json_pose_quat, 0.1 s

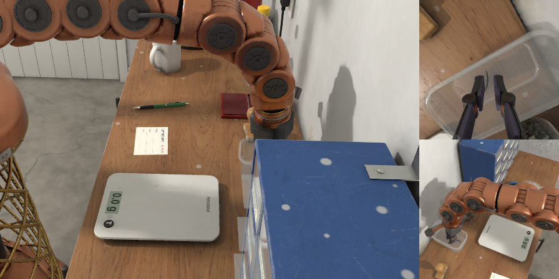R 560 510 33, 0 18 -98, 97 23 4, 14. Camera 975 -112 628, -56 58 -59, 70 71 3
{"arm": {"position": [0.560, 0.510, 0.033], "rotation": [0.058, -0.617, -0.782, -0.070], "gripper": 0.014}}

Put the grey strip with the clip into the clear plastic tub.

{"arm": {"position": [0.559, 0.509, 0.045], "rotation": [0.058, -0.617, -0.781, -0.070]}}
